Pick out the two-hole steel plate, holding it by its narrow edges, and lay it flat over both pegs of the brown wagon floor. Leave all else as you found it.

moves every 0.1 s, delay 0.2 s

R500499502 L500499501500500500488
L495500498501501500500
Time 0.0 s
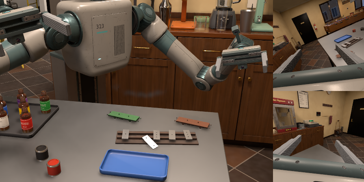C522 R450531391563507422422515439128e347584447 L580572466468507405408523532128e584624591

L487502493503502499484
L474505485507504498500
L461508477511506497488
L453510472515508496500
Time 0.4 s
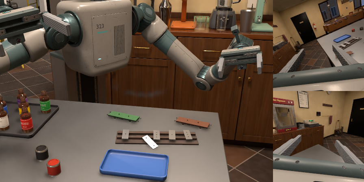C522 R450531392563507422422515439128e347584447 L576573464467511406409523535104e584623588

L450512469517509495488
L451512470519510495500
L453513471519510495489
L455513473520510494500e499466445
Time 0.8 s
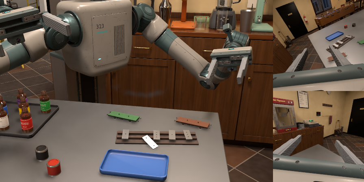C522 R450531391563507422422515439128e347584447 L560578453458530414415519548080e587614574

R500498502 L456513474519510494495
L456513474519510494500
L457514475519510495500
L458514475519510495500
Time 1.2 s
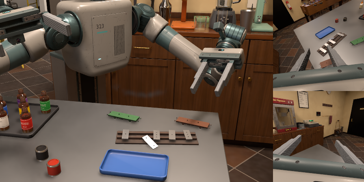C522 R450531392563507422422515439128e347584447 L544583443451551429422511562064e586603555

L459515476519510495500
L458515476519510494500
L458516476519510494500
L458517475518510494500
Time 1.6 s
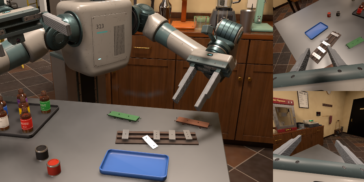C522 R450531392563507422422515439128e347584447 L530588434447568449431500572064e580590537

L459519475518509495500e453467448
L462518478515508496500
L466517481512506496500
L473514486508504497500
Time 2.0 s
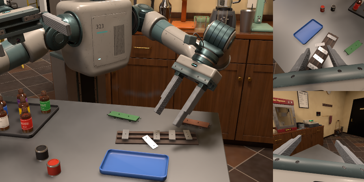C522 R450531391563507422422515439128e347584447 L516595424446579472440487579064e565578519

L481510490504502498500
L489506495
L495502498
hold
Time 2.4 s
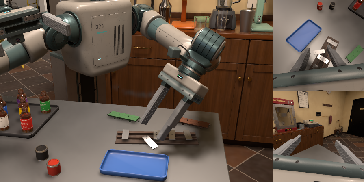C522 R450531392563507422422515439128e347584447 L508599420447583481443482580064e556574512

L499499500
hold
hold
hold
hold
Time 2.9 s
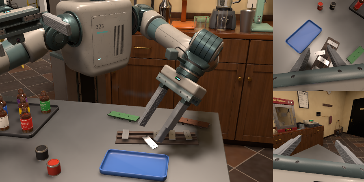C522 R450531392563507422422515439128e347584447 L507600419447583480442482580064e556574512

hold
L500498502
L500498503
hold
L500498503
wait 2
